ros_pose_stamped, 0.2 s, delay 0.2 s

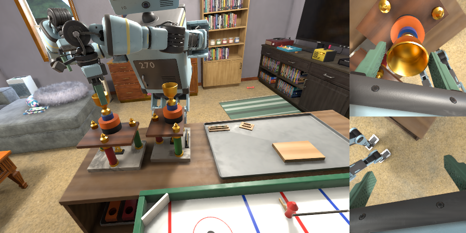R 361 -266 1140, 12 23 -97, 88 -47 0, 110. L 575 -43 1074, 0 0 -100, -69 -72 0, 68. Base. Camera 1039 363 1301, -82 -25 -52, -23 97 -10
right_pose: {position: {x: 0.3614, y: -0.2662, z: 1.1398}, orientation: {x: -0.850, y: -0.511, z: -0.112, w: 0.066}}
right_gripper: {position: 0.1100}
left_pose: {position: {x: 0.5749, y: -0.0426, z: 1.0741}, orientation: {x: 0.928, y: -0.373, z: -0.001, w: 0.000}}
left_gripper: {position: 0.0683}
base: {forward: 0.0000, left: 0.0000, turn_left: 0.000}

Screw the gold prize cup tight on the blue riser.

right_pose: {position: {x: 0.3616, y: -0.2662, z: 1.1399}, orientation: {x: -0.850, y: -0.511, z: -0.112, w: 0.066}}
left_pose: {position: {x: 0.5750, y: -0.0426, z: 1.0743}, orientation: {x: 0.973, y: -0.230, z: -0.001, w: 0.000}}
base: {forward: 0.0000, left: -0.0001, turn_left: 0.000}
